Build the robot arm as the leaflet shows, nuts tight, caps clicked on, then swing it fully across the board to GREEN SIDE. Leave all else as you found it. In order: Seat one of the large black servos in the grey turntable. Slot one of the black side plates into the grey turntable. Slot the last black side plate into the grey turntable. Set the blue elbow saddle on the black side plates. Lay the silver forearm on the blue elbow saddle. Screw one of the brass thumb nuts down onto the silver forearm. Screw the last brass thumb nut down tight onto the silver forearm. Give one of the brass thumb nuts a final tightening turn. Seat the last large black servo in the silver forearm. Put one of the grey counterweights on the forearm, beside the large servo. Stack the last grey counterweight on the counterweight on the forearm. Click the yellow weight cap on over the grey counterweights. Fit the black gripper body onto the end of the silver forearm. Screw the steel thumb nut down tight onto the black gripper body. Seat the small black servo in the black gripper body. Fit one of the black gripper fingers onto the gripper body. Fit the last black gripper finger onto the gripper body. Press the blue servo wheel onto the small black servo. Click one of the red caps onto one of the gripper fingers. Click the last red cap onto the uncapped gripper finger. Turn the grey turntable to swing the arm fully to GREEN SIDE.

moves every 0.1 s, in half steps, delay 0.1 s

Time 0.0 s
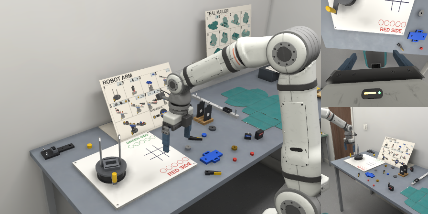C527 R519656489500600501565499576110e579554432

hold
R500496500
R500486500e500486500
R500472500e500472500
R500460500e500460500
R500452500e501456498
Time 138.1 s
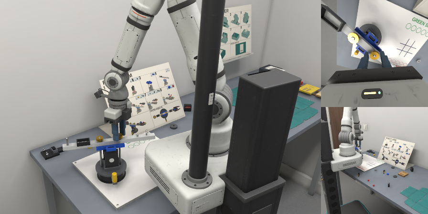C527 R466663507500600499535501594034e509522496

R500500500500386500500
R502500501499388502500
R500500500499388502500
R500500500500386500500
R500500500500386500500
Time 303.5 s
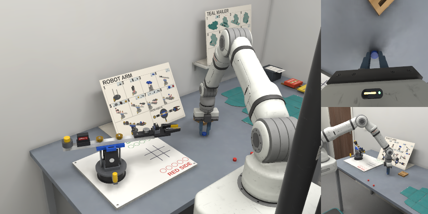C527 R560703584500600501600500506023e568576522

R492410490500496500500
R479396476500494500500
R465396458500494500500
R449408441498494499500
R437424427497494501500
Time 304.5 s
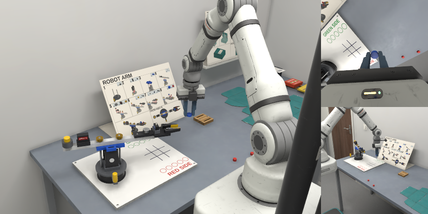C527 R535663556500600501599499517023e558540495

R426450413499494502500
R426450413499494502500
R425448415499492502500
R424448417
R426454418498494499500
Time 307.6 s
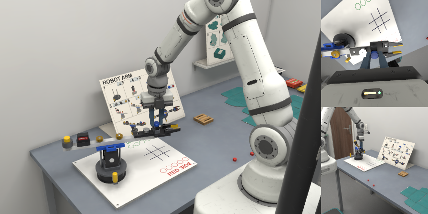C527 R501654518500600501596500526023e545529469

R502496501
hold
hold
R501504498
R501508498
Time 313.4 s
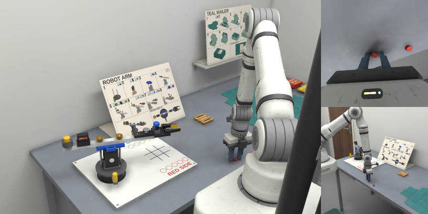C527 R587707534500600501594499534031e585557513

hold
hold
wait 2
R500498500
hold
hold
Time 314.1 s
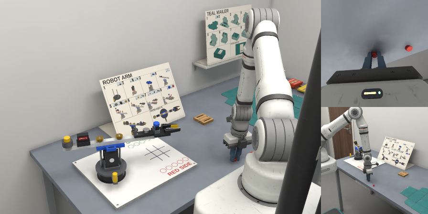C527 R587707534500600501594499535015e585557513

hold
R500498500
R500494500
R500482500
R500468500
R498440499
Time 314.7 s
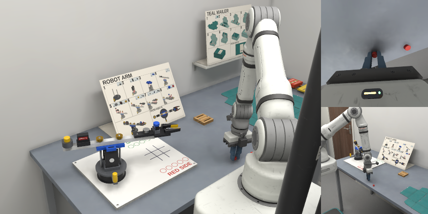C527 R587704534500600501594499535015e585556512

R491416499
R474402496499502502500
R455400494
R433410490500502500500
R417422487500502500500
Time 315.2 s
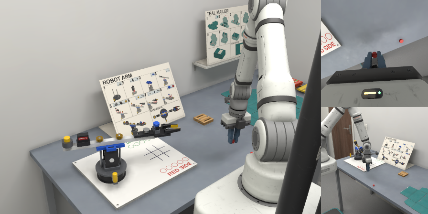C527 R580681534500600501594500533015e581539497

R405434487500504500500
R398444487
R396448486499502502500
R394450485499502502500
R394448485499504502500
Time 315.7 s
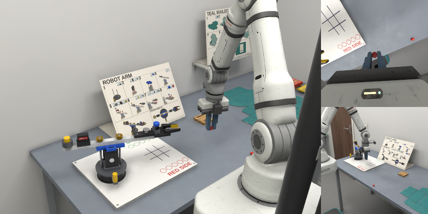C527 R554664530500600502595499531015e568528481

R395448488
R395450488501502503500
R393450487501502503500
R394448485
R398454487499502502500
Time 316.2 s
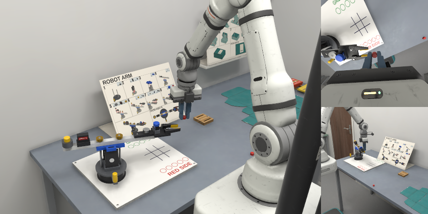C527 R526650526500600502596500529015e559525470

R416490489
R437526492499502502500
R466542498
R488536500
R501522498
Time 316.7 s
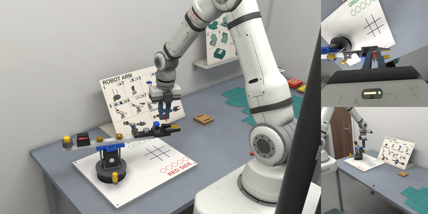C527 R509652525499600501596500527015e550527471

hold
hold
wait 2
R503504499503500499500
R503510499
R501512498
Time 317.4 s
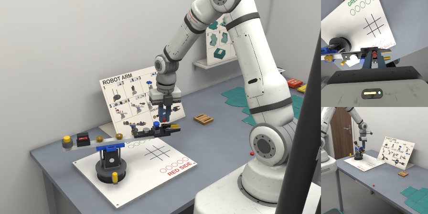C527 R509654524499600502596500527015e549528472

R500512500
R500512500
R500512500
R501512498
R501512498
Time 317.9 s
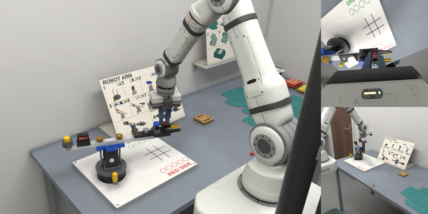C527 R509658524499600503596500527015e548530473

R501516498
R502518501
hold
R503518499
hold
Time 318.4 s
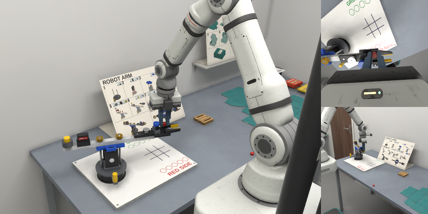C527 R509658524499600503596501528015e547530474

hold
R503506499
R503496499
R503494499
hold
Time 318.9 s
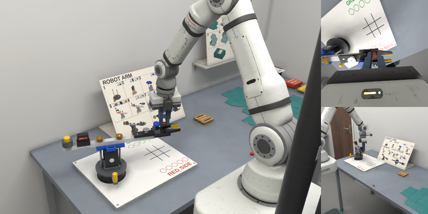C527 R509658524499600503596500527015e547530474

hold
hold
R502494501500500500512
hold
hold
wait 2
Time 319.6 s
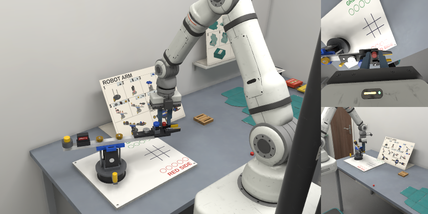C527 R509657524499600503596500527027e548530473

hold
hold
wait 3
R501498498
R501496498
R500486500
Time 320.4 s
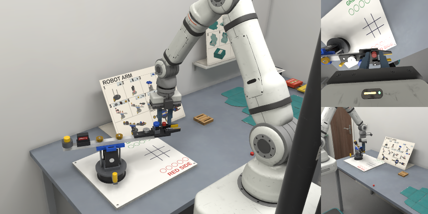C527 R509657524499600503596500527027e548530473

R500470500
R506448501
R520426505
R548440510
R580488518500498500500
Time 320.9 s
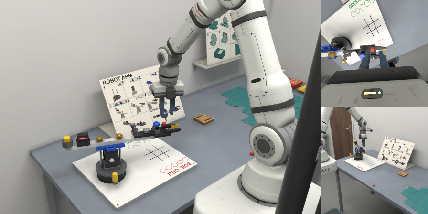C527 R512645525499600503596500527027e553525468

R603532523498498499500
R607550525
R608552523
R606552522501498498500
R608554523501496498500
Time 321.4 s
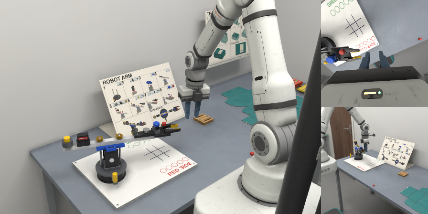C527 R539654531499600502596501528027e562525472

R607554525
R605554524498498499500
R605554524
R607554525501498498500
R607554525501496498500
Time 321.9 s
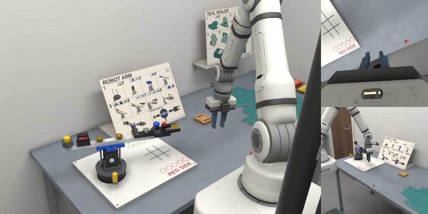C527 R567668537499600501595501531027e573530485

R607554525
R607554525
R607554525501498498500
R605554524
R592560522
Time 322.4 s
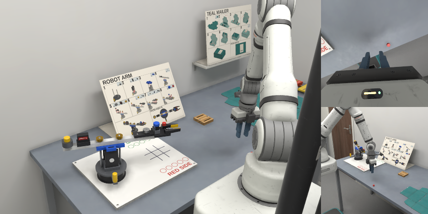C527 R596682543499600501594500533027e588540498

R570570516
R542568511
R519554504
R504532500
R500514500
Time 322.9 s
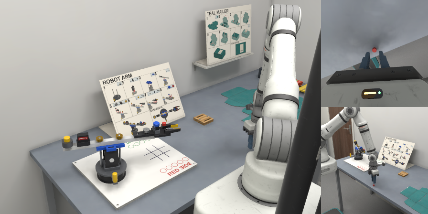C527 R609698545500600501594500533027e600553508

R499502502500498500500
hold
R500500500500500500500
R500500500
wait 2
R500516500
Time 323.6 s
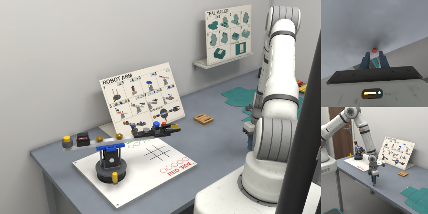C527 R609699546500600501594500534027e600555509

R500532500
R500538500498500499500
R500530500
R500518500
R500506500
